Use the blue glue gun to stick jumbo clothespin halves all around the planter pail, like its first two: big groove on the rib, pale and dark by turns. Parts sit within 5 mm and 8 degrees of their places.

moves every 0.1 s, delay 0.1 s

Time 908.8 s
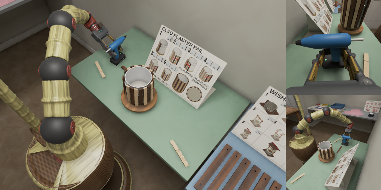C556 R459731488568550447438500421055e414641435

hold
hold
hold
hold
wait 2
R497496501
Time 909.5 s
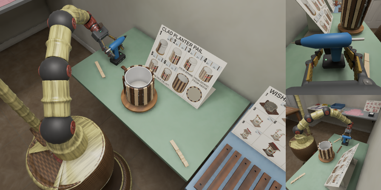C556 R459731488568550447438500421080e414640435

R492493505
R485489511
R479485515
R474481518500501500500
R470480518502502502460
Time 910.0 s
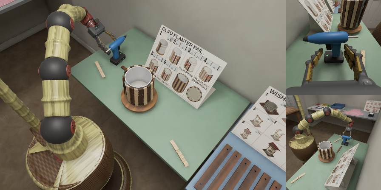C556 R452727494568550447438500421080e411642437

R469485509507505508460
R470492498513508515460
R474500485520511520500
R478507476524514524500
R479510472527515525460
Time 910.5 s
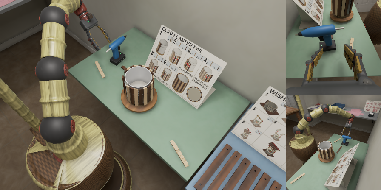C556 R438723496552569451430502428079e409634432

R480512473528515524463
R479513473528515523500
R482516476525513519500
R486520481522511515500
R491521487514507509500
